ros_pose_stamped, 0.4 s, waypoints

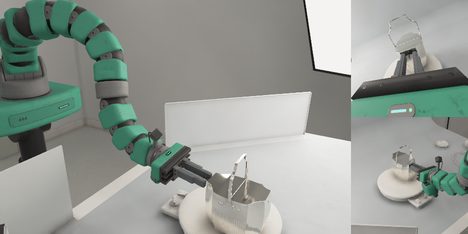R 794 -36 144, 99 -4 -14, -6 -99 -13, 18. Camera 1049 -564 520, -50 79 -35, 85 53 -1
pose: {position: {x: 0.7944, y: -0.0358, z: 0.1444}, orientation: {x: -0.753, y: 0.066, z: -0.654, w: 0.031}}
gripper: {position: 0.0180}

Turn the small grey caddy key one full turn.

pose: {position: {x: 0.7940, y: -0.0350, z: 0.1441}, orientation: {x: -0.753, y: 0.066, z: -0.654, w: 0.032}}
gripper: {position: 0.0091}
